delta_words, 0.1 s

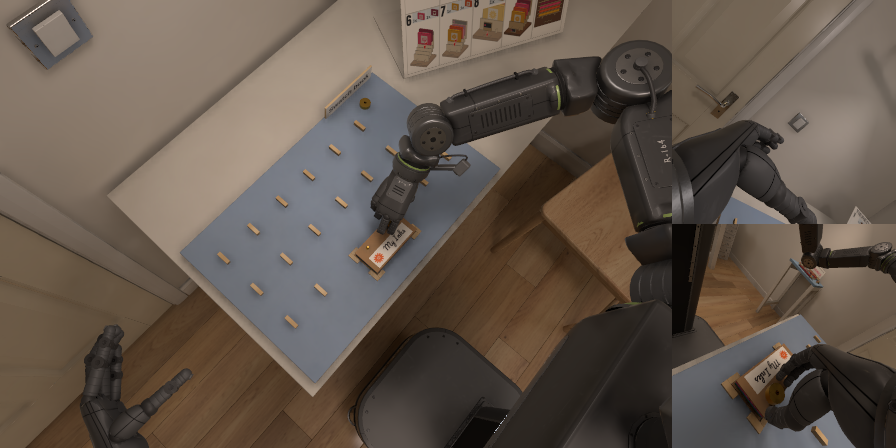R 135 812 299, 1 100 1, -50 1 -87, 33, tips 12 17 104, 20 62 106, 6 62 105, -8 34 55, -19 34 49. L -196 528 28, 46 -1 89, 89 -1 -46, 81, tips 13 10 103, 18 -89 104, 3 -89 105, -11 -90 102, -24 -88 86. Camera 868, 3 94 33, 100 -3 0

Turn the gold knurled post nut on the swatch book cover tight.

R down 3 near 1 tipnear 1 ccw 30 close 7t501504500i500495500m500496500r500500500l501500501 L left 1 tipaway 0
